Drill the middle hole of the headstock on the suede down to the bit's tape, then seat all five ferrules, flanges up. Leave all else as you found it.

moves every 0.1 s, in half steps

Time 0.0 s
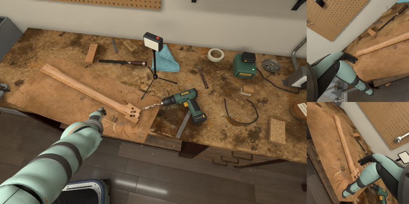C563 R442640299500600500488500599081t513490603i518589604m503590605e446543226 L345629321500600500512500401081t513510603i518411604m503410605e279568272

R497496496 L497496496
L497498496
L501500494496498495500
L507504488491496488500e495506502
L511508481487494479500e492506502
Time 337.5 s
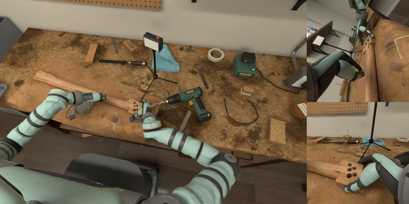C563 R469682336436571530541499591067t513498605i518578606m503578606e551644264 L427671344517590540405526483000t513469604i513451606m505463560e342658282

L541500493525522500500
L541500493525522500500
Rt501525500i499482500 L540500495526522503500e520510505
L540500495526524503500e519508506
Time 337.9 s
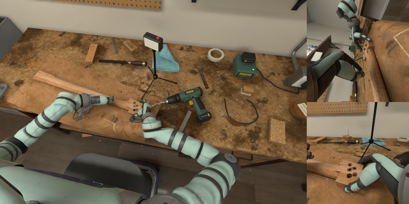C563 R469682336436571530541499591067t513498605i518578606m503578606e551644264 L436672344524581553403525505000t513469604i513451606m505463560e346660283

L540500495527524501500
L538500494527522501500
L538500494527522501500
L540502495526524503500
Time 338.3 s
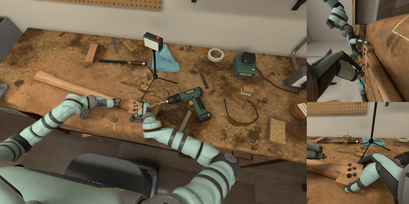C563 R469682336436571530541499591067t513498605i518578606m503578606e551644264 L445672343533570564406520527000t513469604i513451606m505463560e349661285

L539500496526524503500
L539500496525522500500
L537502495524522502500
L534504496522520501500
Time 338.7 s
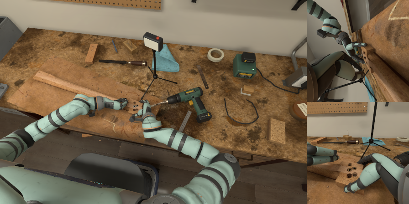C563 R469682336436571530541499591067t513498605i518578606m503578606e551644264 L454673343543558569412512546000t513469604i513451606m505463560e352659290

L530504496520518502500
L525506496518516501500e512496516
L523510497515514502500
L520510497513510501500
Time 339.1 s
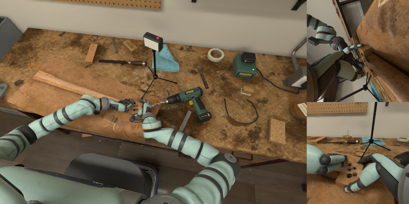C563 R469682336436571530541499591067t513498605i518578606m503578606e551644264 L460675343551549571417504556000t513469604i513451606m505463560e354658294

L515512497511510501500
L513512498509510500500
L508504498
L503500499502500501500
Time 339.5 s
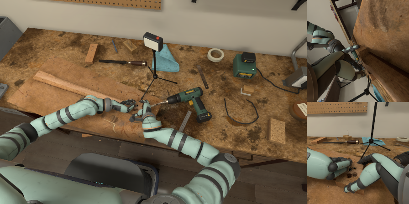C563 R469682336436571530541499591067t513498605i518578606m503578606e551644264 L462677343554545571420501560000t513469604i513451606m505463560e355657296

hold
hold
hold
L501496498498510503500
L501496498495520504500
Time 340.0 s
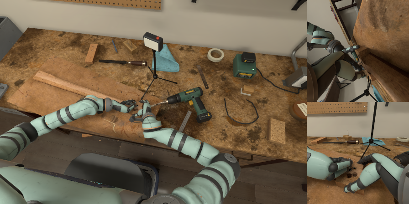C563 R469682336436571530541499591067t513498605i518578606m503578606e551644264 L463677343556546569422500563000t513469604i513451606m505463560e355655298

Rt500525500 L499496502494522506500
L496498503494522506500
L496496503494522506500
L499494502494522506500
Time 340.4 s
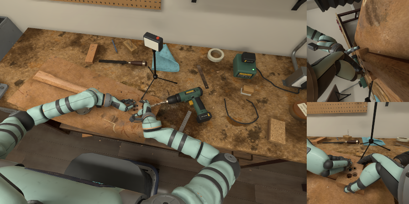C563 R469682336436571530541499591067t513498605i518578606m503578606e551644264 L462677343564551557434500575000t513469604i513451606m505463560e354647307

L499496502494522506500
L500496500494520506500
L500496500498512503500
hold
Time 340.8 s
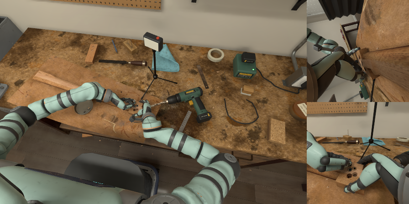C563 R469682336436571530541499591067t513498605i518578606m503578606e551644264 L462677344569556546444500583000t513469604i513451606m505463560e357645310

hold
hold
hold
L500498496501492498500
L501498494503484495500
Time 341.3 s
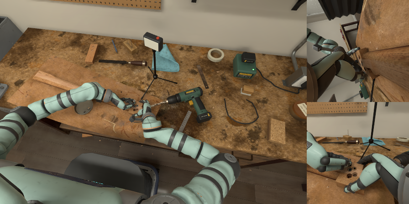C563 R469682336436571530541499591067t513498605i518578606m503578606e551644264 L462677344568555548443500582000t513469604i513451606m505463560e356645310

L502500492506482494500
L502500492506482494500
L501500494504482493500
L501500494506484494500
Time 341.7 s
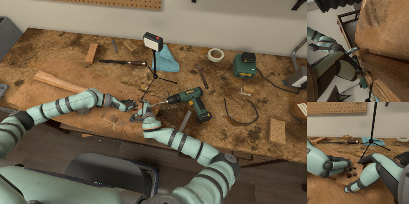C563 R469682336436571530541499591067t513498605i518578606m503578606e551644264 L462677343563550559432500573000t513469604i513451606m505463560e354648306

L500502496504490497500
L500502496501496498500
L501502498
L501502498
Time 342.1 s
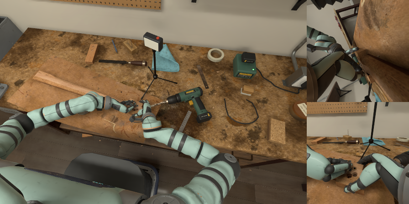C563 R469682336436571530541499591067t513498605i518578606m503578606e551644264 L462678343561548563428500570000t513469604i513451606m505463560e354650304

hold
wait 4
L499498497
L499500497
hold
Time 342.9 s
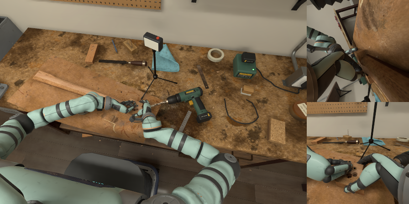C563 R469682336436571530541499591067t513498605i518578606m503578606e551644264 L462679342561548563428500570000t513469604i513451606m505463560e354650304

hold
Lt500499500
L501498498i500501500
Lt500501500i500499500
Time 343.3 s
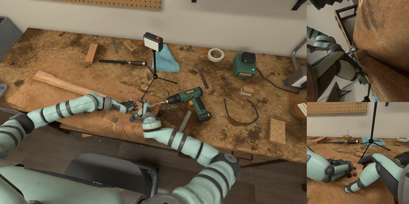C563 R469682336436571530541499591067t513498605i518578606m503578606e551644264 L462679342561548563428500570000t513469604i513451606m505463560e354650304

Lt500501500i500498500
Lt500502500i500497500
Lt500503500i499496500
Lt500506500i499493500
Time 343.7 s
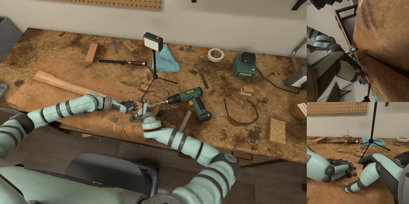C563 R469682336436571530541499591067t513498605i518578606m503578606e551644264 L462679342561548563428500570003t512471604i513448605m505463560e354650304

Lt500506500i499493500m500500501
Li500494500m500500502
Lt501503500i500498500
Lt501502500i500501500
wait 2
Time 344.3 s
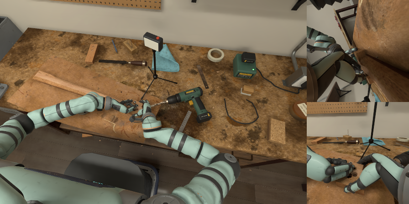C563 R469682336436571530541499591067t513498605i518578606m503578606e551644264 L462679342561548563428500570011t512477604i513444605m505463562e354650304

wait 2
L501492498
L501486498
L501484498497498501500
L501486498496496500500
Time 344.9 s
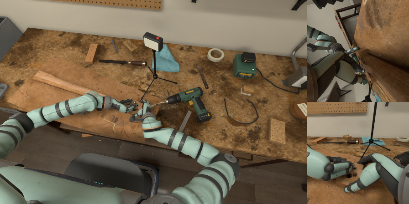C563 R469682336436571530541499591067t513498605i518578606m503578606e551644264 L463677342561549563428501569011t513477604i513444605m505463562e354649304

L501486498489492499500
L501486498483488497500
L501488498481484496500
L501488498477480496500
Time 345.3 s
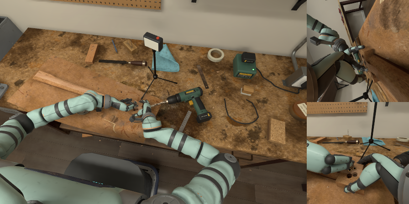C563 R469682336436571530541499591067t513498605i518578606m503578606e551644264 L463675342556555562422510562011t513477604i513444605m505463562e354650303

L502488501474480497500
L503490499474480497500
L503490499472478496500
L502490501473478494500
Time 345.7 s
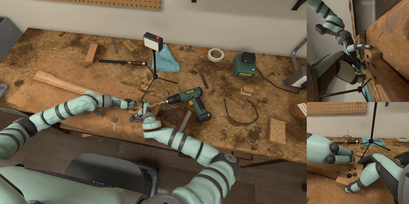C563 R469682336436571530541499591067t513498605i518578606m503578606e551644264 L463674343548566558414523545011t513477604i513444605m505463562e356654300

L502492501475478495500
L502492501474478497500
L503492499472478496500
L503494499472478496500e524524477
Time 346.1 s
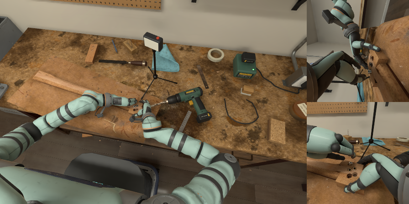C563 R469682336436571530541499591067t513498605i518578606m503578606e551644264 L463673343542574552409532527011t513477604i513444605m505463562e360658297

L502496501472478496500
L500496500472478496500
L499496502474478497500
L502498501474478497500
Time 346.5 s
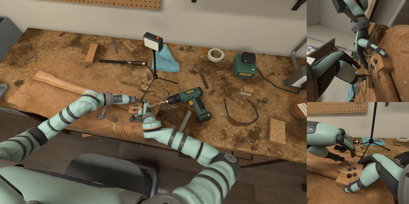C563 R469682336436571530541499591067t513498605i518578606m503578606e551644264 L463673343536584540408539501011t513477604i513444605m505463562e365662293

L502498501472478496500
L501496503472478496500
L502496501474478497500
L502498501474478497500
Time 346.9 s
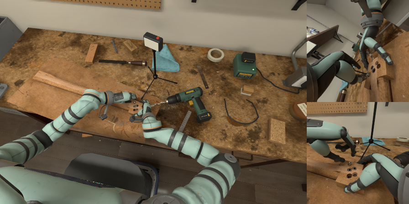C563 R469682336436571530541499591067t513498605i518578606m503578606e551644264 L463673344533590528411540477011t513477604i513444605m505463562e369665291

L502498501472478496500
L499498502472478496500
L499498502474478497500
L500498500477478496500e526510487
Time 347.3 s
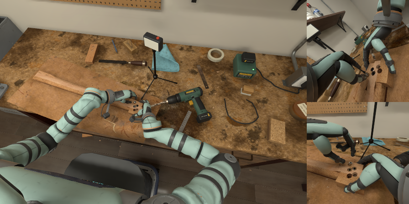C563 R469682336436571530541499591067t513498605i518578606m503578606e551644264 L463673344533594514418535455011t513477604i513444605m505463562e374666289

L500498500486486497500
L501498498496496500500
hold
hold
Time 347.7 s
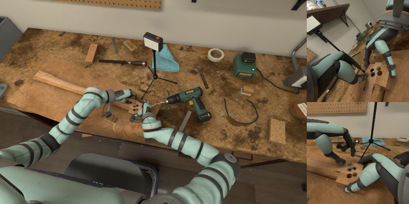C563 R469682336436571530541499591067t513498605i518578606m503578606e551644264 L463673344533594509422533447011t513477604i513444605m505463562e376667288

Lt503498500i500497501m500500501
Lt523487498i499483500m499498514
Lt539472487i503457492m498478537
Lt538458474i507449482m498434537
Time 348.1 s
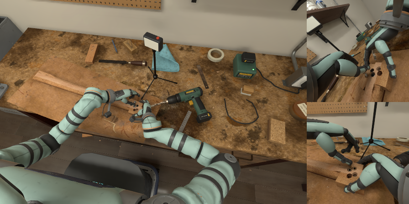C563 R469682336436571530541499591067t513498605i518578606m503578606e551644264 L463673344533594509422533447014t544460599i513414603m504454591e376667288

Lt517452464i507459480m499412507
Lt496460469i507478484
Li504490491
Lt493492494i502499499m501493494
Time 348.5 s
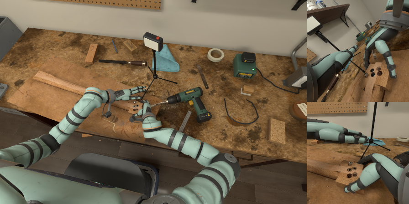C563 R469682336436571530541499591067t513498605i518578606m503578606e551644264 L463673344533594510421533447024t551415563i521382584m503374588e376667288

Lt497504504i496518515m500516510
Lt495517510i492547524m500557516
Lt487529510i493567518m501582489
Lt476537502i498558505m502566465
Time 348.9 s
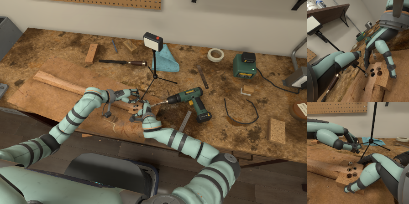C563 R469682336436571530541499591067t513498605i518578606m503578606e551644264 L463673344533594510421533447000t540435574i513437608m503447594e376667288

Lt476533495m503532460
Li501512497
Lt492510497
Lt493505497i499498501
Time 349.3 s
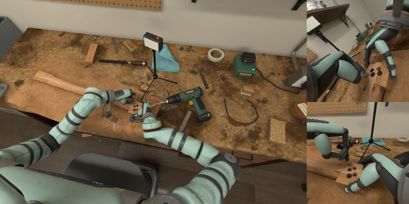C563 R469682336436571530541499591067t513498605i518578606m503578606e551644264 L463673344533594510421533447000t524460572i515465603m505463563e376667288

L500502500t494503496i499496501
L503510502t495503497i499498500
L507514504i499498500
L507512504i499498500
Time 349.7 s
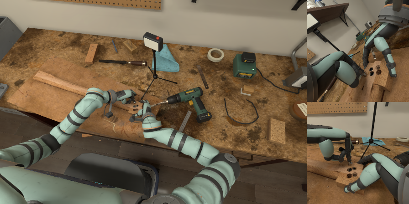C563 R469682336436571530541499591067t513498605i518578606m503578606e551644264 L464676345533594509421533447000t519464570i515463604m505463562e377668287

L505506503t499499498i500499500
L501504498
L496502495i500499500
L492498493
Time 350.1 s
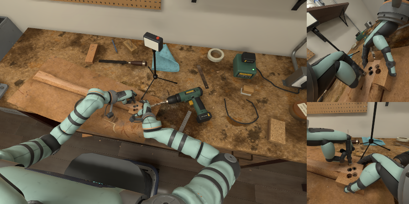C563 R469682336436571530541499591067t513498605i518578606m503578606e551644264 L464677345533594510421533448000t518464568i515463603m505463562e377668287

L491498492
L491498492
L492498493i499498501
Li499497501
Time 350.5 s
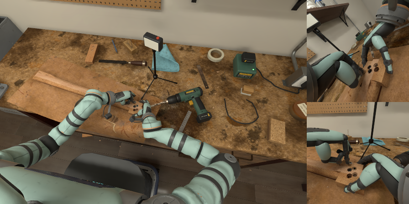C563 R469682336436571530541499591067t513498605i518578606m503578606e551644264 L463677344533594510422533447000t518464568i515462604m505463562e375668286

Li499496501
Li499496501
hold
L502498501
L507496504
L509496505
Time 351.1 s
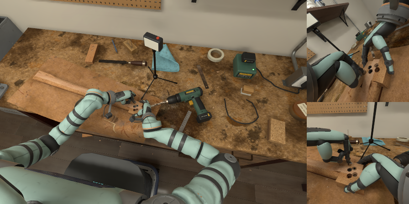C563 R469682336436571530541499591067t513498605i518578606m503578606e551644264 L463677344533594509421533447000t518464568i515461604m505463562e376668287

L509502505
Li499496501
L499500497i499496501
L496500495i499495501
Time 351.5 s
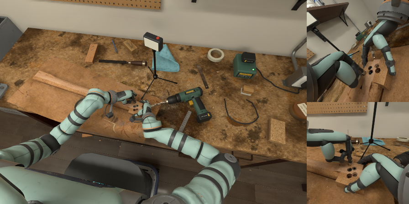C563 R469682336436571530541499591067t513498605i518578606m503578606e551644264 L464677345533594510421533447000t518464568i514460605m505463562e377668287

L494500494
L492498493i499496501
L494498494
hold
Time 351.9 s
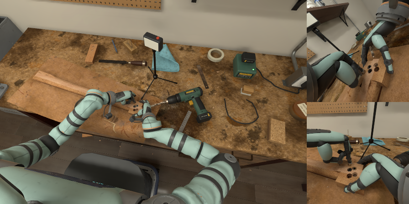C563 R469682336436571530541499591067t513498605i518578606m503578606e551644264 L463677344533594510422533447000t518463568i514457605m505463562e376668286

L497500498i500499500
Rm500491499
Li500500499
hold
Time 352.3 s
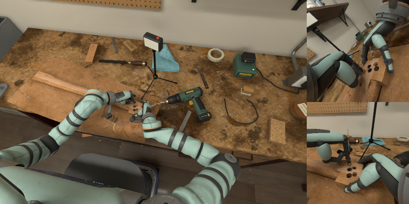C563 R469682336436571529541500591067t512498605i517577606m503578606e551644264 L463678344533594510422533447000t518463568i514458605m505463562e375668286

L499498497
L497500496i500500499
hold
L497502496
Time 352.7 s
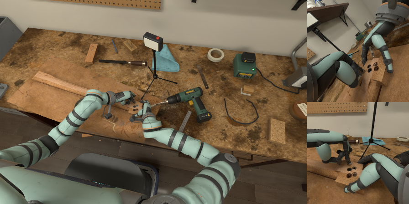C563 R469682336436571529541500591067t512498605i517577606m503578606e551644264 L463678344533594510422533447000t518463568i514459605m505463562e375668286

L496502495
Li500499499
Li500499499
Li500498500
Li500497500
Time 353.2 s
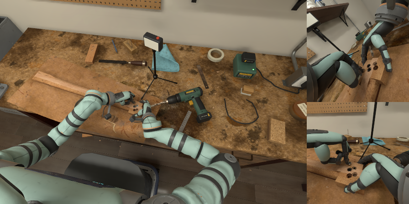C563 R469682336436571529541500591067t512498605i517577606m503578606e551644264 L462678344533594510422533447000t518463568i515460604m505463562e375668286

L501500498
L501496498i499496500
L501492498i499496500
L504494500i499495501
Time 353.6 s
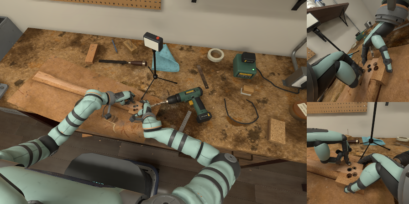C563 R469682336436571529541500591067t512498605i517577606m503578606e551644264 L462677344533594509421533447000t518463568i514460604m505463562e375668286

L506498501i499496501
L502502501i500499500
L498504499
L499506497
